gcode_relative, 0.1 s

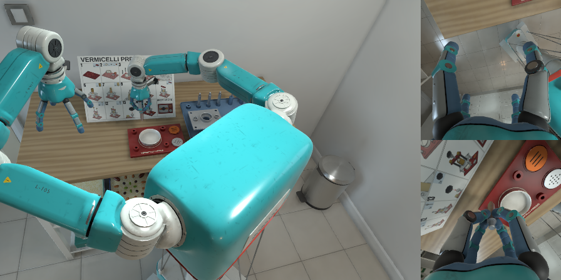R 592 -143 141, 0 0 -100, -74 67 -1, 10, tips 0 -10 124, 12 0 124, 0 14 124, -12 0 123. L 449 207 409, 0 0 -100, 0 -100 0, 126, tips 0 73 123, 73 0 123, 0 -73 123, -73 0 123. Base. Camera -186 401 973, 39 -56 -73, -73 -67 12

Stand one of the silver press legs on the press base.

T1 G91 G1 X0.2 Y12.2 Z-5.6 A0.0 B0.0 C0.0 S0.0
